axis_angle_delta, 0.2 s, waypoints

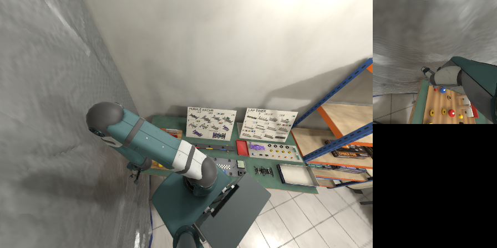R 379 222 217, -6 6 -100, 90 43 -3, 0, tips 57 57 109, 20 45 120, 4 48 120. Base. Camera -4 126 1053, 45 -38 -81, -65 -76 0

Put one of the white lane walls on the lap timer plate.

position: 2.0 -1.9 -0.6; rotation: 0.25 0.35 -0.90 12.8; thumb: 0.0 0.0 0.0; index: 0.1 0.1 0.0; middle: 0.1 0.0 0.0
